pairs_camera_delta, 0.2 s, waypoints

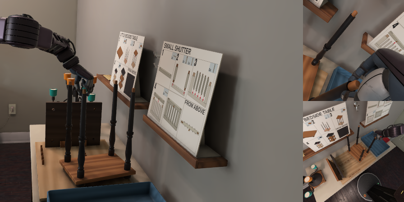R -263 -30 1311, -9 97 23, 99 5 16, 8, tips 13 25 104, 13 53 105, 5 38 53, -8 35 47, -18 35 43. Base. Camera 707, 9 -97 -23

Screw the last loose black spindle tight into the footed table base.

position x=+0 y=+1 z=+0 rotation rx=+1.7 ry=-17.6 rz=-4.1 grip=+4 thumb thumb_x=+0 thumb_y=-4 thumb_z=+0 index index_x=+0 index_y=+4 index_z=+0 middle middle_x=+0 middle_y=+0 middle_z=+0 ring ring_x=+0 ring_y=+0 ring_z=+0 little little_x=+0 little_y=+0 little_z=+0 | base forward=+0 left=+0 turn_left=+0.0
